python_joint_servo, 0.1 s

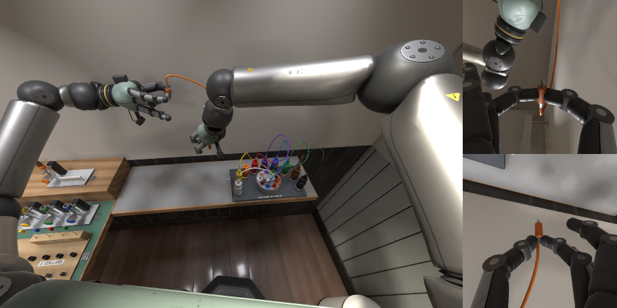R joints 111 3 -103 93 -62 -8 60, 584 132 1099, 45 26 -85, -52 85 -1, 1, tips 0 -11 145, 23 44 147, 0 8 146, -23 46 147. L joints 43 59 -13 98 -57 48 -28, 557 219 1304, 17 -99 0, 99 17 1, 4, tips 0 14 128, 23 -88 141, 0 -8 129, -23 -78 145. Torso joints 785. Base. Camera 136 9 1512, 69 6 -72, 8 -100 0
right.servo_j([1.933, 0.060, -1.791, 1.630, -1.080, -0.133, 1.048])
right.gripper.move(0.001)
right.move_thumb(0.000, -0.011, 0.145)
right.move_index(0.023, 0.044, 0.147)
right.move_middle(0.000, 0.008, 0.146)
right.move_ring(-0.023, 0.046, 0.147)
left.servo_j([0.744, 1.033, -0.233, 1.712, -0.991, 0.840, -0.487])
left.gripper.move(0.004)
left.move_thumb(0.000, 0.014, 0.128)
left.move_index(0.023, -0.088, 0.141)
left.move_middle(0.000, -0.008, 0.129)
left.move_ring(-0.023, -0.078, 0.145)
torso.move(0.785)
base.move(0.000, 0.000, 0.000)

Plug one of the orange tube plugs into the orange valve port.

right.servo_j([1.962, 0.167, -1.768, 1.727, -1.149, -0.131, 1.124])
right.gripper.move(0.000)
right.move_thumb(0.000, -0.002, 0.142)
right.move_middle(0.000, -0.008, 0.139)
left.servo_j([0.694, 0.994, -0.207, 1.778, -0.948, 0.772, -0.455])
left.gripper.move(0.000)
left.move_thumb(0.000, -0.001, 0.119)
left.move_index(0.023, -0.089, 0.140)
left.move_middle(0.000, 0.018, 0.106)
